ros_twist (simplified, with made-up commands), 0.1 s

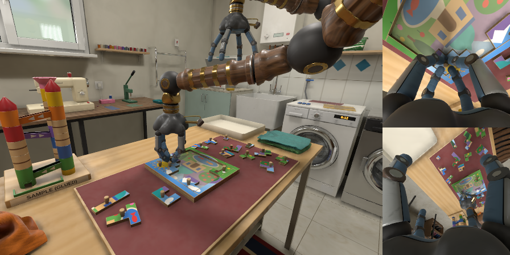R 600 -399 440, 0 0 -100, 0 100 0, 195, tips 0 -110 179, 109 0 179, 0 109 179, -109 0 179. L 680 -57 57, 1 0 -100, -97 23 -1, 20, tips 0 19 178, 19 0 179, 0 -20 179, -19 0 179. Camera 261 460 388, 51 -80 -30, -84 -54 3

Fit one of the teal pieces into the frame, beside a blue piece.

right_twist: {linear: {x: 0.000, y: 0.000, z: 0.000}, angular: {x: 0.00, y: 0.00, z: 0.00}}
right_gripper: {position: 0.195}
right_thumb: {thumb_x: 0.000, thumb_y: 0.000, thumb_z: 0.000}
right_index: {index_x: 0.000, index_y: 0.000, index_z: 0.000}
right_middle: {middle_x: 0.000, middle_y: 0.000, middle_z: 0.000}
right_ring: {ring_x: 0.000, ring_y: 0.000, ring_z: 0.000}
left_twist: {linear: {x: 0.001, y: 0.036, z: 0.081}, angular: {x: 0.00, y: -0.02, z: -0.08}}
left_gripper: {position: 0.022}
left_thumb: {thumb_x: 0.000, thumb_y: 0.000, thumb_z: 0.000}
left_index: {index_x: 0.000, index_y: 0.000, index_z: 0.000}
left_middle: {middle_x: 0.000, middle_y: 0.000, middle_z: 0.000}
left_ring: {ring_x: 0.000, ring_y: 0.000, ring_z: 0.000}
